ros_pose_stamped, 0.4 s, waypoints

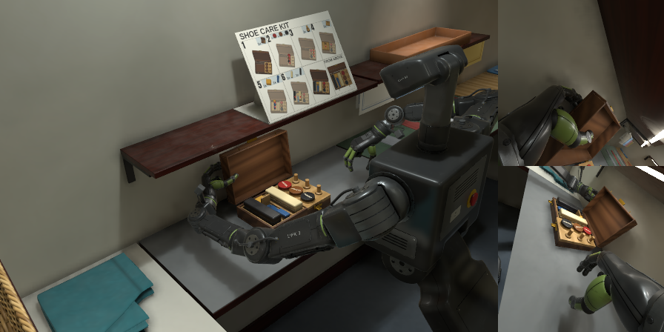R 419 -336 89, 6 8 -100, 63 77 10, 50, tips 15 14 124, 24 79 125, 7 79 125, -10 40 66, -22 38 59. L 666 81 166, -9 -99 13, -99 7 -16, 54, tips 15 -13 124, 24 -83 126, 7 -81 125, -10 -40 66, -21 -39 59. Base. Camera -369 923 913, 65 -59 -48, -70 -72 -6
right_pose: {position: {x: 0.4192, y: -0.3360, z: 0.0888}, orientation: {x: 0.336, y: 0.940, z: 0.046, w: 0.013}}
right_gripper: {position: 0.0502}
right_thumb: {thumb_x: 0.0151, thumb_y: 0.0142, thumb_z: 0.1242}
right_index: {index_x: 0.0242, index_y: 0.0795, index_z: 0.1254}
right_middle: {middle_x: 0.0066, middle_y: 0.0793, middle_z: 0.1250}
right_ring: {ring_x: -0.0101, ring_y: 0.0402, ring_z: 0.0661}
right_little: {little_x: -0.0216, little_y: 0.0384, little_z: 0.0593}
left_pose: {position: {x: 0.6660, y: 0.0812, z: 0.1662}, orientation: {x: 0.405, y: -0.519, z: 0.551, w: 0.513}}
left_gripper: {position: 0.0536}
left_thumb: {thumb_x: 0.0148, thumb_y: -0.0134, thumb_z: 0.1242}
left_index: {index_x: 0.0237, index_y: -0.0831, index_z: 0.1255}
left_middle: {middle_x: 0.0066, middle_y: -0.0808, middle_z: 0.1255}
left_ring: {ring_x: -0.0102, ring_y: -0.0400, ring_z: 0.0656}
left_little: {little_x: -0.0209, little_y: -0.0389, little_z: 0.0593}
base: {forward: 0.0000, left: 0.0000, turn_left: 0.000}

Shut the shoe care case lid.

right_pose: {position: {x: 0.4188, y: -0.3359, z: 0.0891}, orientation: {x: 0.336, y: 0.940, z: 0.046, w: 0.013}}
right_gripper: {position: 0.0506}
right_thumb: {thumb_x: 0.0151, thumb_y: 0.0143, thumb_z: 0.1242}
right_index: {index_x: 0.0242, index_y: 0.0796, index_z: 0.1254}
right_middle: {middle_x: 0.0066, middle_y: 0.0790, middle_z: 0.1251}
right_ring: {ring_x: -0.0101, ring_y: 0.0402, ring_z: 0.0662}
right_little: {little_x: -0.0213, little_y: 0.0385, little_z: 0.0593}
left_pose: {position: {x: 0.6508, y: 0.0820, z: 0.1710}, orientation: {x: 0.386, y: -0.541, z: 0.560, w: 0.494}}
left_gripper: {position: 0.0532}
left_thumb: {thumb_x: 0.0152, thumb_y: -0.0120, thumb_z: 0.1242}
left_index: {index_x: 0.0237, index_y: -0.0791, index_z: 0.1255}
left_middle: {middle_x: 0.0066, middle_y: -0.0811, middle_z: 0.1255}
left_ring: {ring_x: -0.0097, ring_y: -0.0401, ring_z: 0.0664}
left_little: {little_x: -0.0205, little_y: -0.0389, little_z: 0.0596}
base: {forward: -0.0002, left: 0.0000, turn_left: 0.000}
